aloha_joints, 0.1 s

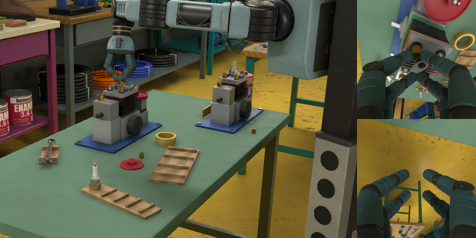R joints 96 43 -97 92 78 -92 17, 548 -247 220, 16 -25 -96, 84 54 0, 19, tips 19 -18 131, 19 17 131, -19 17 131, -19 -17 131. L joints 93 38 -100 66 -91 99 -113, 546 320 187, -19 22 -96, -77 -64 0, 8, tips 19 12 130, 19 -12 131, -19 -6 128, -19 6 128. Torso joints 717. Base. Camera -837 1414 648, 67 -67 -32, -69 -72 3
[1.625, 0.671, -1.748, 1.154, -1.586, 1.724, -1.977, 0.07, 0.019, 0.012, 0.130, 0.019, -0.012, 0.131, -0.019, -0.006, 0.128, -0.019, 0.006, 0.128, 1.676, 0.751, -1.688, 1.614, 1.356, -1.608, 0.289, 0.17, 0.019, -0.018, 0.131, 0.019, 0.017, 0.131, -0.019, 0.017, 0.131, -0.019, -0.017, 0.131, 0.717, 0.000, 0.000, 0.000]

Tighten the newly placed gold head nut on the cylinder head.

[1.656, 0.750, -1.780, 1.350, -1.720, 1.614, -2.514, 0.00, 0.019, 0.005, 0.128, 0.019, 0.000, 0.126, -0.019, 0.000, 0.126, -0.019, 0.000, 0.125, 1.676, 0.751, -1.688, 1.613, 1.356, -1.608, 0.289, 0.16, 0.019, -0.018, 0.131, 0.019, 0.017, 0.131, -0.019, 0.017, 0.131, -0.019, -0.017, 0.131, 0.717, 0.000, 0.000, 0.000]
